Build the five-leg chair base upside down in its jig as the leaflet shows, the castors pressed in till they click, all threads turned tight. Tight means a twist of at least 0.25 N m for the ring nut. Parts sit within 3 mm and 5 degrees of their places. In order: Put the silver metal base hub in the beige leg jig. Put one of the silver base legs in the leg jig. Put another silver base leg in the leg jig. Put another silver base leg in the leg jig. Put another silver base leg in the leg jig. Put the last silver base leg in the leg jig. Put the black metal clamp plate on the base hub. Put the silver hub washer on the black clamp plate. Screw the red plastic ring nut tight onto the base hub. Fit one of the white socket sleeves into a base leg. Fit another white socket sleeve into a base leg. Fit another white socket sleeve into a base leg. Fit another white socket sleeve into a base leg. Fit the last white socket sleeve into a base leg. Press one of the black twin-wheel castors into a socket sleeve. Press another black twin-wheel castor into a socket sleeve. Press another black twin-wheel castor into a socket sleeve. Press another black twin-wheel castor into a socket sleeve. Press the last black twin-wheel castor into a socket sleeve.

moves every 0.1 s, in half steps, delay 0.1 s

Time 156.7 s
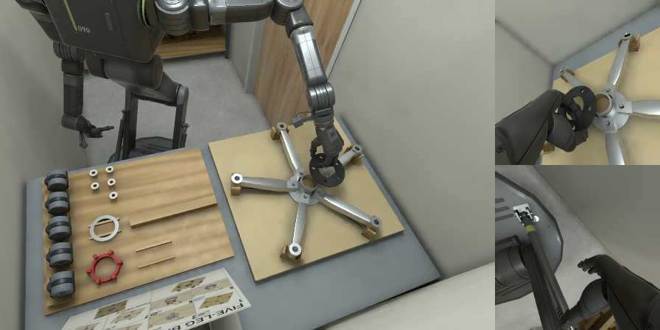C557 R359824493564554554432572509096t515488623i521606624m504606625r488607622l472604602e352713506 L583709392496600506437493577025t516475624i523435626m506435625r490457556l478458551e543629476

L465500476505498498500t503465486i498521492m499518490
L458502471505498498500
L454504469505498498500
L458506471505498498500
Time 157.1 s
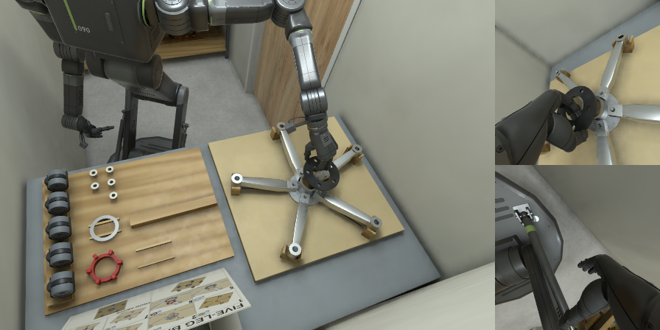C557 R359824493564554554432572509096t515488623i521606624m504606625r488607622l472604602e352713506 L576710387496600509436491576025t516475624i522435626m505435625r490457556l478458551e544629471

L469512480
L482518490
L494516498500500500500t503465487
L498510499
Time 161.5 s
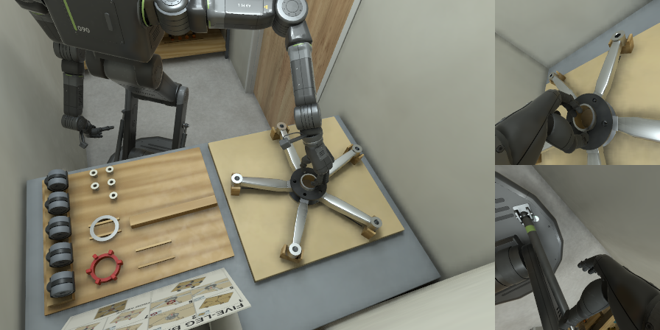C557 R359824493564554554432572509096t515488623i521606624m504606625r488607622l472604602e352713506 L577716381499600510435492576038t515480624i524426625m507427625r490459566l479461559e545631464

L501498498
hold
hold
hold
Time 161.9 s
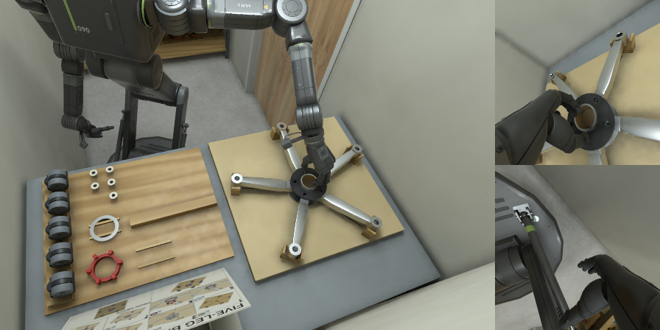C557 R359824493564554554432572509096t515488623i521606624m504606625r488607622l472604602e352713506 L578716381499600509435492576038t515480624i524426625m507427625r490459566l479461559e545631463

L498494499t500505500i500494500m499493500
L498490499t500511500i500489500m499485500
L497490497t500516500i500485500m500483500
L496492494497502501500t500515500i500486500m500486500
L497496492496504500500i500491500m500493500
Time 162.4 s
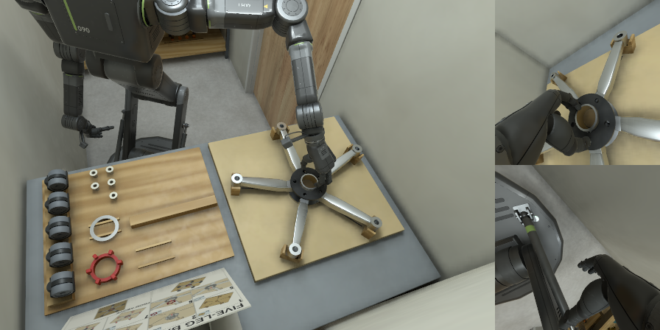C557 R359824493564554554432572509096t515488623i521606624m504606625r488607622l472604602e352713506 L578715381499600510435492576061t515490624i524415626m506413625r490459566l479461559e545631464

L498498495496502500500
L499500493494502499500
L497500492494504499500
L497498492494504499500
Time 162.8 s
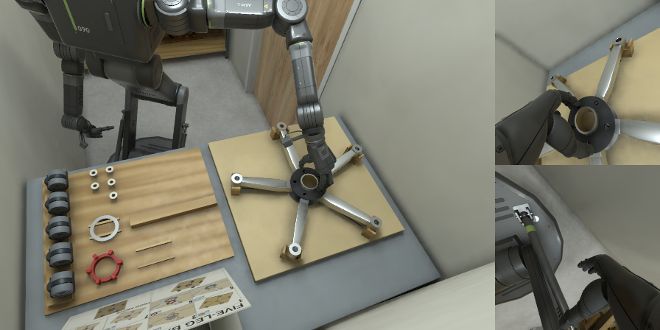C557 R359824493564554554432572509096t515488623i521606624m504606625r488607622l472604602e352713506 L578715379499600505437495578079t515500624i524407626m506406625r490459566l479461559e545631464

L497498492496504500500
L497500492496504500500
L497500492496504498500
L498498495496502498500
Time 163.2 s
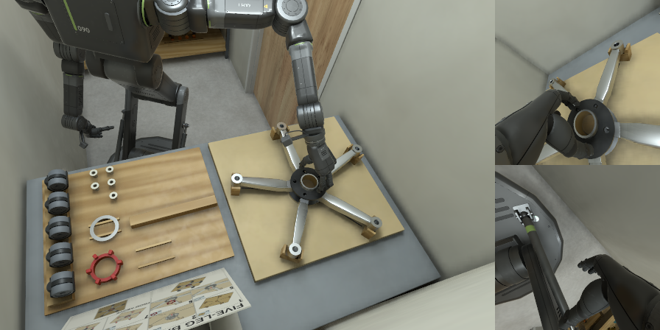C557 R359824493564554554432572509096t515488623i521606624m504606625r488607622l472604602e352713506 L577715378499600502439498580079t515500624i524407626m506406625r490459566l479461559e545631464

L497498497498502499500
L497498497498502499500
hold
hold
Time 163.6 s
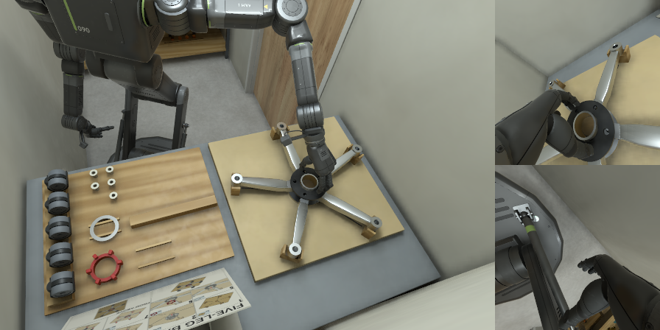C557 R359824493564554554432572509096t515488623i521606624m504606625r488607622l472604602e352713506 L577715377500600500441500580079t515500624i524407626m506406625r490459566l479461559e545631464

hold
L498506499
L498512499
L498516499499500497500
L496516498
